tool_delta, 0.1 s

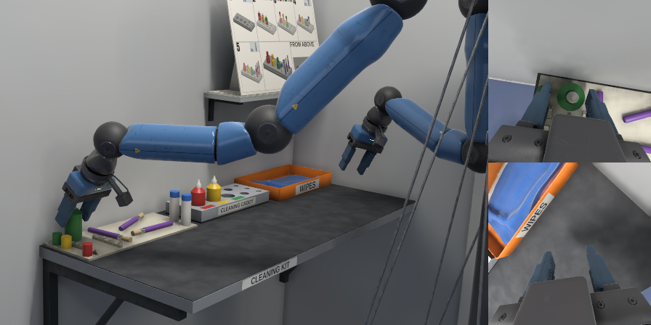R 328 420 1986, -33 91 26, 92 24 31, 50. L -352 457 1502, -43 84 33, 60 0 80, 53. Base. Camera 517, 1 21 98, 100 -5 0

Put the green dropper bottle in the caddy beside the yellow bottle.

R500500500 L500500500500500500460 B500500500
